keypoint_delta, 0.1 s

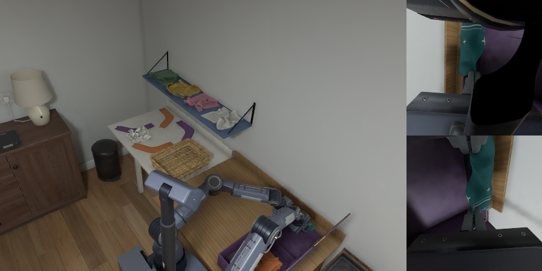R 605 1326 985, 55 81 21, 65 -57 50, 3. L 534 1319 1077, 55 81 21, -64 57 -51, 2. Base. Camera 1445, 3 60 80, 100 -4 0

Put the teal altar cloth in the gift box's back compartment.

R492507494488509491495506496 L492508493488508491495505496 B500500500
